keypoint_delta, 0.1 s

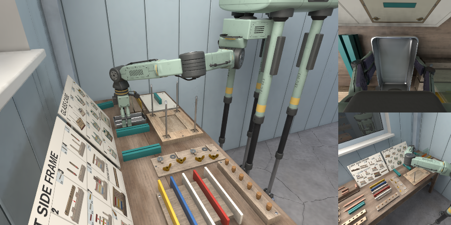R -232 508 919, 0 100 0, -35 0 94, 89. Base. Camera 1252, 0 45 89, 100 1 0

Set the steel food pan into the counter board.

R500494500497500509503500491
